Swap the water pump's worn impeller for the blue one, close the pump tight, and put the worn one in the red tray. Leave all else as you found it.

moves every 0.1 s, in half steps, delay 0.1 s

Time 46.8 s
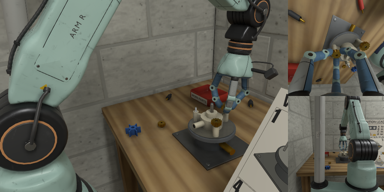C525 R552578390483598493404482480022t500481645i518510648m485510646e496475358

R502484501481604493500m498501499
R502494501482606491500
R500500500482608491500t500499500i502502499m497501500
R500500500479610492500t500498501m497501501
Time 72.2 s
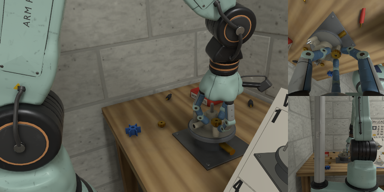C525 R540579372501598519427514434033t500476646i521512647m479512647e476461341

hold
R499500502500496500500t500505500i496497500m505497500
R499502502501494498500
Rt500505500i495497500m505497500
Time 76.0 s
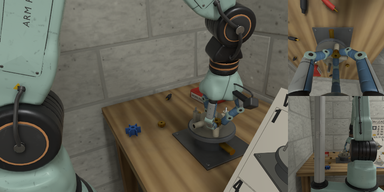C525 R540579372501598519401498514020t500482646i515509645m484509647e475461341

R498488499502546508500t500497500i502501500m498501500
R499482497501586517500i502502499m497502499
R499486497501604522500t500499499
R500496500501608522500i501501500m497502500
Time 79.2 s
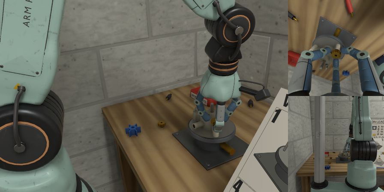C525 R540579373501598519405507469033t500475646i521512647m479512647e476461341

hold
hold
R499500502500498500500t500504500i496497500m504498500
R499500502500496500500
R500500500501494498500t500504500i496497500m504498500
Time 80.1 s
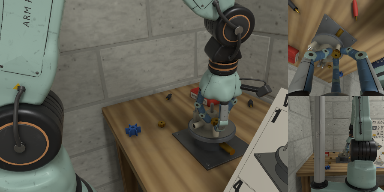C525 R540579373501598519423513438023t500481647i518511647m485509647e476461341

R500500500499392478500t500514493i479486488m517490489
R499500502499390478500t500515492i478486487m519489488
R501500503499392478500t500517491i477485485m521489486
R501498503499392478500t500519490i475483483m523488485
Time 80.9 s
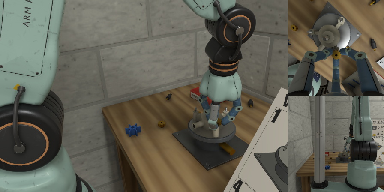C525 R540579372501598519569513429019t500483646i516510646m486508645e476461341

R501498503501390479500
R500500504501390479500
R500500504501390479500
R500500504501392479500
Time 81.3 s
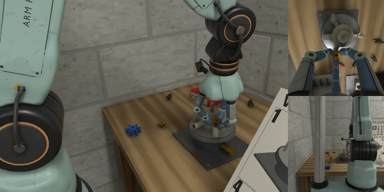C525 R540579372501598519600501492019t500483645i516510646m485508645e476461341

R500500504501392479500
R498500503501392479500m524489485
R498500503501392479500
R498500503501392479500
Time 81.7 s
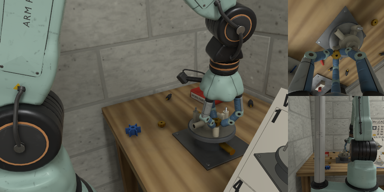C525 R540579372501598519573487567019t500483645i516510646m485508645e476461341

R497500505501392479500
R497500505501390479500
R498500503501392479500t500517491m526488483
R498500503501392479500
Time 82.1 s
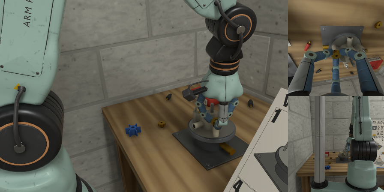C525 R540579372501598519500481598019t500483645i515510646m484508646e476461341

R498500503501392479500
R498500503501392479500
R496500502501392479500
R496500502501392479500
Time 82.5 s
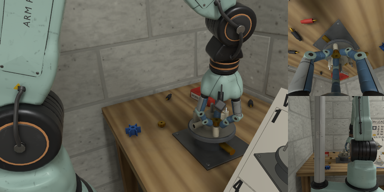C525 R540579372501598519427488567019t500483645i515510646m484508646e476461342

R498500503501398479500i478483484m527489483
R499500502501436487500
R499500502500478496500
hold
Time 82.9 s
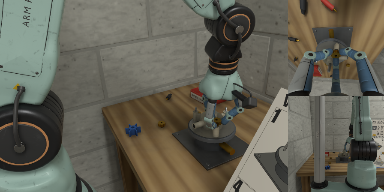C525 R540579372501598519401498515019t500482645i515509645m485508646e475461341

R499500502502500501500t500517491i480486487m523491486
Rt500519490i477485485m525489484
hold
Rt500514493i482489490m520491489
Rt500505498i493496497m507497497
R500496500502508501500t500499500i501500500m499501500
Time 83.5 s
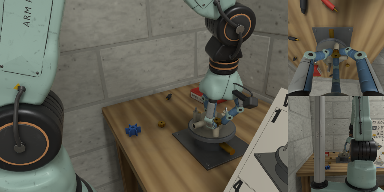C525 R540579372501598519401498515019t500482646i516508645m485508646e476461341

R499488497502546508500t500497500i503501500m497502500
R499480497502586515500t500497500i502501500
R499484497500606519500
R501494498501610522500i501501500m497501500
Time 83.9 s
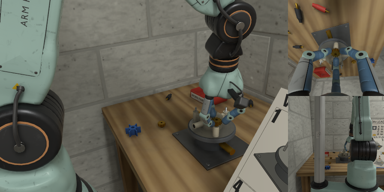C525 R540576372501598520412492546026t500478646i518509645m483510646e474460341

R502500501501608522500t500499500i502502501m497502500
R500502500501608522500
R500500500501612522500t500499500
R500500500501612522500i501501500
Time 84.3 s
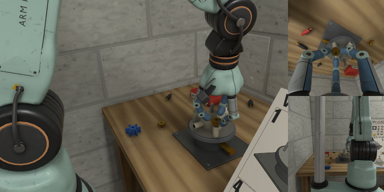C525 R540576372501598519485481597031t500477646i520511646m480512646e473460341

R500500500501610522500i501501500m499500500
R500500500501610522500
R500500500501610522500
R500500500502610520500
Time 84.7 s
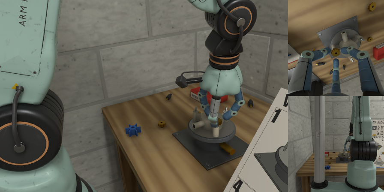C525 R540576372501598519556484581032t500476646i521512646m479512646e473460341

R500500500502610520500
R500500500501610522500
R500500500501610522500
R500500500501610522500
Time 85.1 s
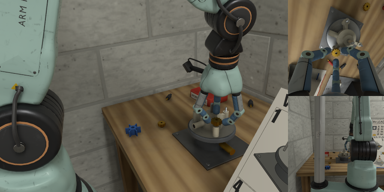C525 R540576372501598519599496514032t500476646i521512646m479512646e473460341

R499504502502610520500
R499508502502610520500
R501512503501608522500
R501516503502602520500
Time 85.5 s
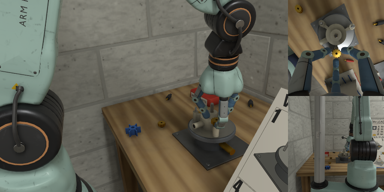C525 R539577372501598519570513430032t500476646i521512646m479512646e474460341

R501510503500566512500
R500504500500524504500
hold
hold
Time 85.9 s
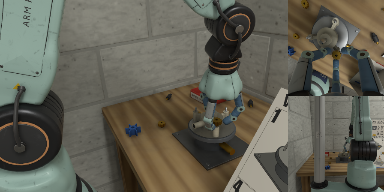C525 R540579373501598519536517408032t500476646i521512646m479512646e475461341

R500500500500498500500t500504500i496498500m504498500
R498500499500496500500
R500500500501496498500i496498500m504498500
R500500500499488497500t500504500i496498500m504498500
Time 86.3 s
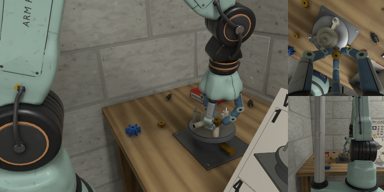C525 R540579372501598519538518409026t500480646i518511647m482510646e475461341

R500500500499452490500i501500500m502499500
R499500502499414483500t500499500i498499499
R500500500500398481500t500506497i489492494m511494494
R500500500500396481500t500514493i479487488m521489488
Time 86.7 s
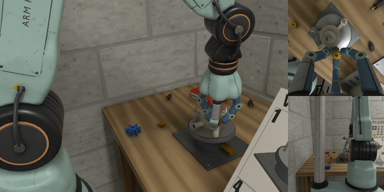C525 R539579373501598519574512434024t500481646i518511647m482509647e475461341

R500500500498394480500t500519489i473484482m527487482
R500498500499392478500t500517491m527489484
R502498501501394479500i475484483m527491484
R502498501498394480500m528493484
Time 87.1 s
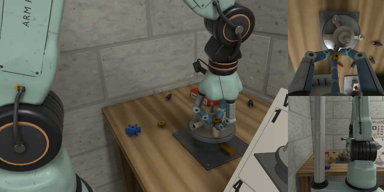C525 R539579372501598519600499497019t500484644i515511646m482504645e475461341

R501498503496394481500i477483483
R501498503492394483500m529494484
R501496506485394486500
R501496506479394489500
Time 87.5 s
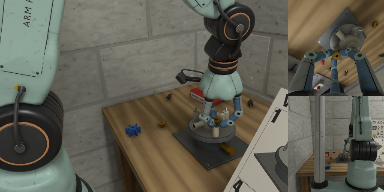C525 R539579372500599514564489576019t500485644i515511646m482504645e476461342

R500496507479396492500
R500498507484394495500i477482483m530495484
R500498504492392497500
R500496504497400498500
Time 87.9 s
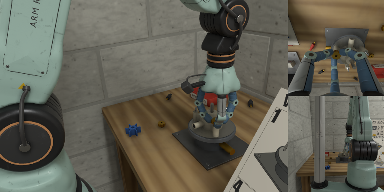C525 R540579372500600501490499600019t500484645i515509646m482504646e477462345

R498494503498438499500
R496488502500478500500
R496478502i473487483m526494485
R496466502
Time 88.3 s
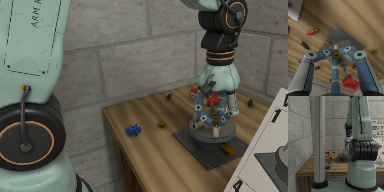C525 R540577372500600500454500589019t500483645i518507646m484506646e477462344

R497458501
R500456500500500500500t500510495i478491488m519495490
R502470501i478492488m517495491
Ri476491487
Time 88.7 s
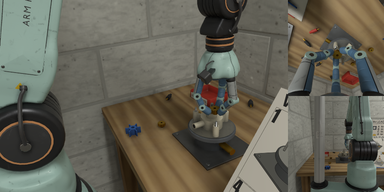C525 R539569373501600500454500589019t500485645i519508647m486508646e472460343

R500500500t500509496m517494491
hold
hold
hold
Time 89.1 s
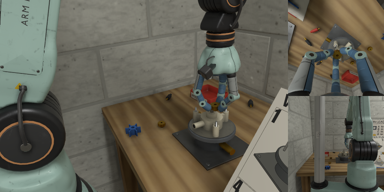C525 R540568373501600500454500589020t500485645i518509647m485508646e472460342

R492490516500528500500
R484482537500560500500
R479486553500584500500t500510495i475490486m519494490
R476494561500596500500t500512494i473489484m522492488
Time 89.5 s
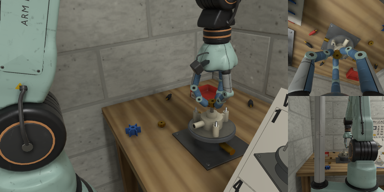C525 R537565378501600500482500598020t500485645i518509647m484508646e470459343

R474500564503602499500t500514493i471487481m524491486
R474502564503604499500t500515492i470486480m526491485
R472508563502606501500m526491484
R472514563502606501500i471486481
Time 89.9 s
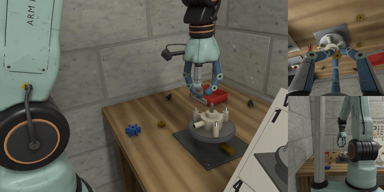C525 R532565392501600500555500583019t500485644i517511646m484507646e471460347

R474524564502604501500
R473534566500604500500
R475556562501600498500
R476576558503594499500t501513493m527493484
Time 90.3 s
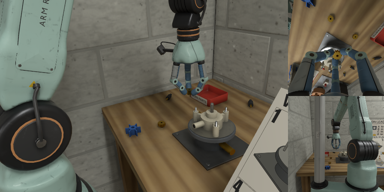C525 R526572406500600499598500521019t500486644i517511646m484507646e476463355

R479590548503582499500
R483594539503566499500
R490588524503542499500
R495576511502520501500
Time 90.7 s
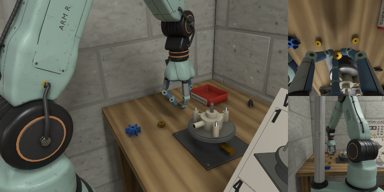C525 R522589415500600500595499470019t500486644i517511646m484507646e481468364

R499556502
R500536500
R499518497501500498500t501510495i474486483m525495487
Rt501506497i478489487m520498490
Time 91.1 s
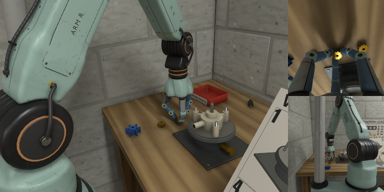C525 R521601417500600500592500462019t500486644i517511646m484507646e487474370

Rt501508496i477488486m522497489
Rt501510495i473487482m524495487
Rt500509496i478489487m519495490
Rt500503499i492496497m507498498
